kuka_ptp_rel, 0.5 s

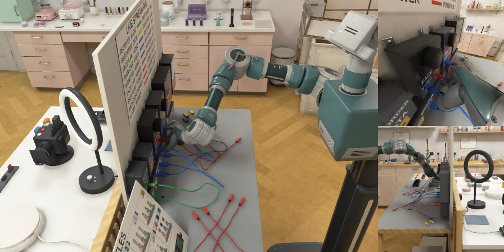R joints 104 14 -118 85 -117 95 -7, 660 -81 178, 58 -3 -82, 1 -100 4, 6, tips 18 32 124, 16 61 126, 6 45 63, -11 43 56, -22 42 51. Torso joints 733. Base. Camera 576 897 972, 0 -81 -58, -100 3 -3

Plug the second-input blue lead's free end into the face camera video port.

PTP_REL {A1 0.57, A2 1.41, A3 -0.67, A4 2.98, A5 -2.66, A6 -2.11, A7 0.40}
GRIP(0.0)
